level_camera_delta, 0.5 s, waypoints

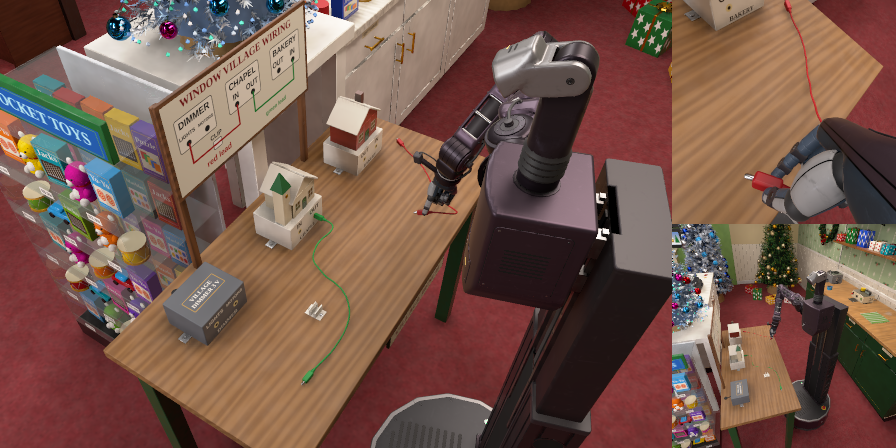R 226 1057 1029, -36 85 -39, 32 50 80, 3, tips 14 27 104, 15 47 106, 5 38 53, -9 36 47, -18 35 43. Base. Camera 1189, 0 73 68, 100 0 0

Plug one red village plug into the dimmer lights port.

R501500501500500500497t503514496i500486494m500500500r500500500l501499501 B500510533
